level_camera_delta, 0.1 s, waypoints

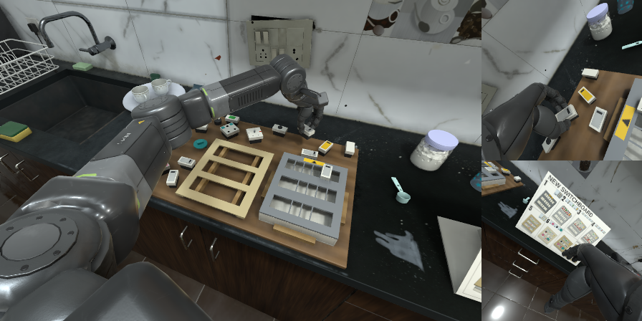R 552 318 -128, 0 100 0, 41 0 91, 96, tips 15 -12 123, 21 106 124, 4 106 125, -13 107 122, -28 104 102. L 195 448 578, -1 100 0, -82 0 -58, 19, tips 15 -28 124, 24 -62 125, 7 -62 126, -9 -40 59, -21 -40 53. Base. Head 38 44. Camera 542, -1 72 70, 100 2 0

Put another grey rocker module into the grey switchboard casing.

R500500499500499499500t500500500i500500500m500500500r500500500l500500500 L485492473500440499486t502479492i498511497m499512495r500499499l500499499 B499500499 E496499
